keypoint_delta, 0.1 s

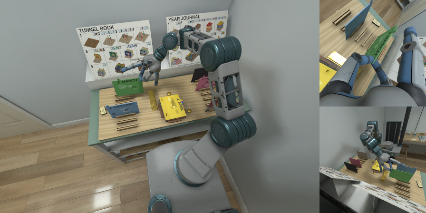R -109 548 536, -62 77 -15, -18 4 98, 0, tips 0 -8 155, 109 0 150, 0 7 156, -109 0 149. Base. Head -10 58. Camera 738, 0 85 53, 100 0 0

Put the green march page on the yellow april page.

R540514502483481488486486488t500524483i497500502m500462467r508500504
